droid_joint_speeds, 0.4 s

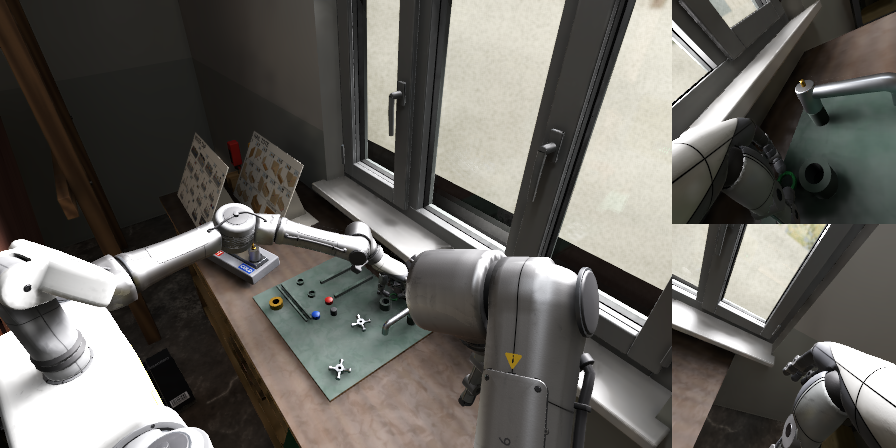R joints 86 109 -46 102 -89 98 -137, 454 -482 1224, 0 1 -100, 88 -48 0, 104, tips 9 -10 133, 25 112 135, 7 113 135, -11 113 131. L joints 86 23 -92 56 106 -36 -10, 809 -25 795, 0 0 -100, -58 81 0, 9, tips 17 -33 123, 18 -69 124, 7 -47 70, -11 -45 62. Torso joints 619. Base. Camera 101 -566 1690, 55 61 -57, 71 -70 -5

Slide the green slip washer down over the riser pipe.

[0.00, 0.00, 0.00, 0.00, 0.00, 0.00, 0.00, 0.00, 0.000, 0.000, 0.000, 0.000, 0.000, 0.000, 0.000, 0.000, 0.000, 0.000, 0.000, 0.000, 0.02, 0.02, 0.00, 0.03, 0.00, -0.01, 0.02, 1.00, 0.000, 0.000, 0.000, 0.000, 0.000, 0.000, 0.000, -0.003, -0.002, 0.000, 0.000, 0.000, 0.000, 0.000, 0.000, 0.000]
